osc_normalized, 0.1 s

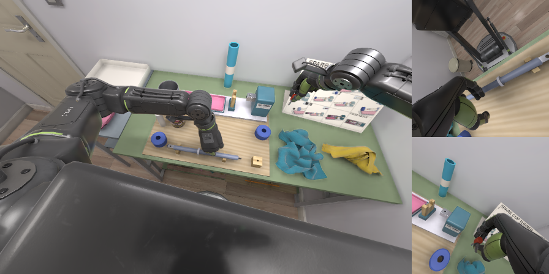R 534 -199 994, 1 5 -100, 100 -2 1, 8, tips 15 36 124, 24 58 125, 7 60 125, -10 43 56, -22 41 51. L 355 59 859, 52 -12 -85, 83 29 47, 34, tips 15 -22 124, 23 -71 125, 6 -71 125, -10 -40 66, -22 -39 60. Base. Head 14 62. Camera 86 15 1400, 46 12 -88, 25 -97 0

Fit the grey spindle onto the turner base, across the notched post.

[0.000, 0.000, 0.000, 0.000, 0.000, 0.000, 1.00, -0.001, -0.015, 0.002, -0.002, 0.007, -0.004, -0.005, 0.006, 0.000, 0.000, 0.000, 0.000, 0.000, 0.000, 0.000, -0.050, 0.010, -0.017, 0.086, 0.034, -0.069, 0.30, 0.000, 0.000, 0.000, 0.000, 0.000, 0.000, 0.000, 0.000, 0.000, 0.000, 0.000, 0.000, 0.000, 0.000, 0.000, 0.000, 0.000, 0.000, 0.000, 0.000]
